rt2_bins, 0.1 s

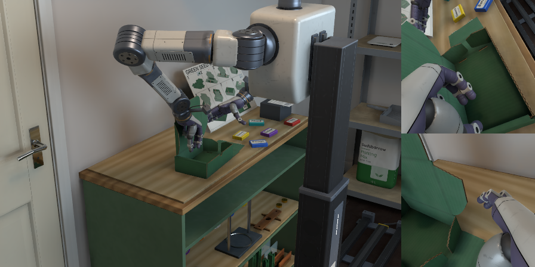R 406 -200 110, -27 67 -69, 94 33 -5, 96, tips 16 -36 106, 21 130 107, 4 130 108, -12 131 104, -31 125 84. L 378 51 111, -6 8 -100, -20 97 9, 31, tips 14 -24 124, 23 -70 125, 6 -70 125, -10 -40 65, -22 -40 58. Base. Camera -677 1542 903, 53 -76 -38, -82 -57 0

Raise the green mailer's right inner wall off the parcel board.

0 127 128 128 126 128 129 0 128 128 128 128 128 128 128 128 128 128 128 128 128 128 128 128 128 128 128 128 128 174 128 128 128 128 128 128 128 128 128 128 128 128 128 128 128 128 128 128
